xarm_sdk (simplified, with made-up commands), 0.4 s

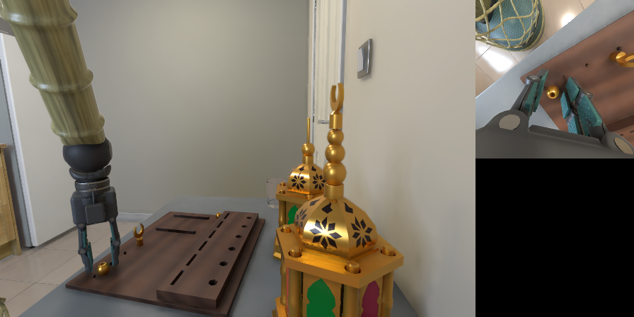R 483 -102 45, 0 0 -100, 98 21 0, 37. Base. Camera 637 -674 334, 27 95 -16, 96 -28 -3
arm.set_servo_cartesian([482.5, -101.7, 44.7, -180.0, 0.2, 102.3])
arm.set_gripper_position(280)
base.move(0.0, 0.0, 0.0)

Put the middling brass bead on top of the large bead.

arm.set_servo_cartesian([482.7, -101.1, 35.2, -180.1, 0.2, 102.2])
base.move(0.2, 0.0, 0.0)
